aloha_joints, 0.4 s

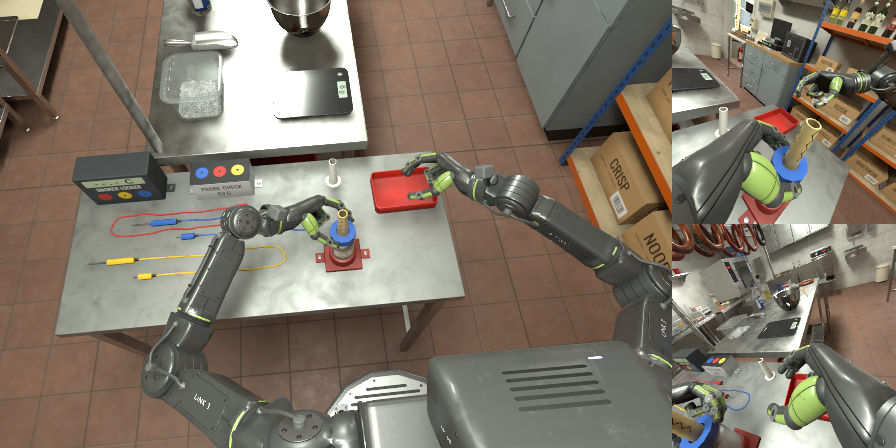R joints 53 42 -55 105 -122 40 -105, 543 -34 185, 1 83 -56, 100 -1 1, 45, tips 15 17 124, 24 77 126, 6 77 125, -10 40 66, -22 39 59. L joints 40 49 -39 95 109 -60 9, 465 129 141, -40 -70 -59, -87 49 0, 50, tips 15 -14 124, 24 -78 125, 6 -78 126, -10 -41 57, -21 -40 52. Torso joints 454. Base. Camera 66 168 995, 44 -3 -90, -10 -99 -1
[0.692, 0.850, -0.681, 1.653, 1.899, -1.043, 0.160, 0.52, 0.015, -0.014, 0.124, 0.024, -0.078, 0.125, 0.006, -0.078, 0.126, -0.010, -0.041, 0.057, -0.021, -0.040, 0.052, 0.918, 0.728, -0.962, 1.839, -2.129, 0.704, -1.829, 0.47, 0.015, 0.017, 0.124, 0.024, 0.077, 0.126, 0.006, 0.077, 0.125, -0.010, 0.040, 0.066, -0.022, 0.039, 0.059, 0.454, 0.000, 0.000, 0.000]

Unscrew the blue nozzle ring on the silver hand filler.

[0.522, 1.053, -0.716, 2.049, 1.253, -0.585, 1.010, 0.37, 0.019, -0.056, 0.110, 0.022, -0.056, 0.120, 0.005, -0.055, 0.118, -0.010, -0.041, 0.057, -0.021, -0.041, 0.052, 0.920, 0.725, -0.963, 1.835, -2.127, 0.705, -1.831, 0.47, 0.015, 0.017, 0.124, 0.024, 0.077, 0.126, 0.006, 0.077, 0.125, -0.010, 0.040, 0.066, -0.021, 0.040, 0.059, 0.454, 0.000, 0.000, 0.001]
